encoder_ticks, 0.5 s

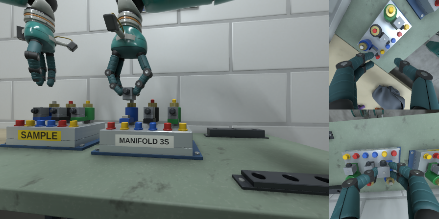R joints 142 23 -79 72 115 -94 -8, 450 127 154, -1 0 -100, 2 100 0, 19, tips 0 -19 144, 12 17 146, -12 17 146. L joints 130 98 -76 96 -70 109 -110, 463 397 194, 1 0 -100, -77 -63 -1, 45, tips 0 31 145, 12 -31 147, -12 -31 146. Torso joints 370. Base. Head 6 0. Camera 183 10 105, 99 10 0, 10 -99 0
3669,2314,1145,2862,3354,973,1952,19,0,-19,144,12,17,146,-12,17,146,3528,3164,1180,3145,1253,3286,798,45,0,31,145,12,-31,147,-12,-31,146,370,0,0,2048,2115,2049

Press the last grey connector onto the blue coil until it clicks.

3648,2277,1120,2822,3331,1003,1914,4,0,6,132,12,-4,138,-12,-3,138,3529,3164,1181,3145,1254,3286,797,45,0,32,145,12,-31,147,-12,-30,146,370,0,0,2048,2115,2048
